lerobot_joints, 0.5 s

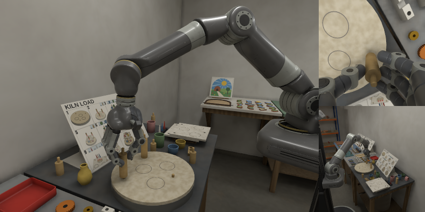R joints -41 43 17 77 -32 68 -31, 470 530 130, 3 6 -100, 30 95 6, 23, tips 0 -23 175, 30 18 177, 0 23 178, -30 18 177. Torso joints 767. Base. Camera 16 852 441, 65 -72 -24, -74 -68 2
{"j1.pos": -41.2, "j2.pos": 43.1, "j3.pos": 17.2, "j4.pos": 77.2, "j5.pos": -31.8, "j6.pos": 67.9, "j7.pos": -30.9, "grip.pos": 15, "thumb_x.pos": 0.0, "thumb_y.pos": -23.1, "thumb_z.pos": 175.2, "index_x.pos": 30.3, "index_y.pos": 17.7, "index_z.pos": 176.5, "middle_x.pos": 0.0, "middle_y.pos": 23.2, "middle_z.pos": 178.3, "ring_x.pos": -30.3, "ring_y.pos": 17.5, "ring_z.pos": 176.6, "t1.pos": 767.2, "forward.pos": 0.0, "left.pos": 0.0, "turn_left.pos": 0.0}

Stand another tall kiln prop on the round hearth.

{"j1.pos": -41.2, "j2.pos": 43.7, "j3.pos": 17.1, "j4.pos": 77.6, "j5.pos": -31.7, "j6.pos": 66.6, "j7.pos": -30.3, "grip.pos": 5, "thumb_x.pos": 0.0, "thumb_y.pos": -19.0, "thumb_z.pos": 173.3, "index_x.pos": 30.3, "index_y.pos": 17.6, "index_z.pos": 176.6, "middle_x.pos": 0.0, "middle_y.pos": 14.4, "middle_z.pos": 175.4, "ring_x.pos": -30.3, "ring_y.pos": 17.1, "ring_z.pos": 176.7, "t1.pos": 767.3, "forward.pos": 0.0, "left.pos": 0.0, "turn_left.pos": 0.0}
